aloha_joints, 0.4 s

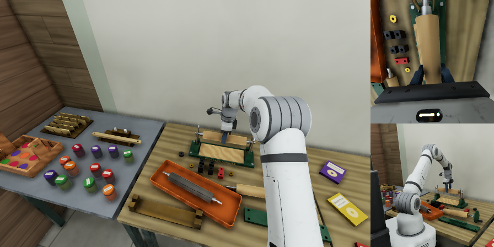R joints -26 46 74 0 60 104, 645 287 127, 0 0 -100, 98 21 -1, 41. Torso joints 481. Camera 1 188 728, 69 34 -63, 44 -90 0
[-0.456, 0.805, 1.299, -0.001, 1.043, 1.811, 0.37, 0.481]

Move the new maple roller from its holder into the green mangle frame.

[-0.457, 0.863, 1.333, -0.001, 0.949, 1.813, 0.28, 0.482]
